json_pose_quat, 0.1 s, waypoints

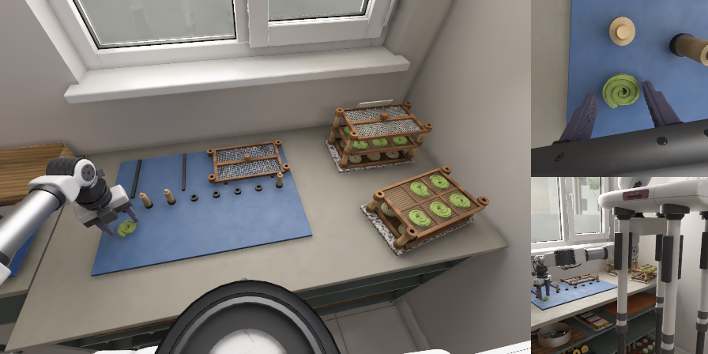R 639 331 798, 0 -1 -100, 45 -89 1, 57. Base. Head -10 50. Camera 245 -13 1402, 63 -11 -77, -18 -98 0
{"arm": {"position": [0.639, 0.331, 0.798], "rotation": [0.004, 0.973, 0.230, -0.001], "gripper": 0.057}, "base": [0.000, 0.000, 0.000], "head": [-0.176, 0.878]}

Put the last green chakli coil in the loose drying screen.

{"arm": {"position": [0.637, 0.328, 0.789]}, "base": [0.001, 0.000, 0.001], "head": [-0.167, 0.878]}
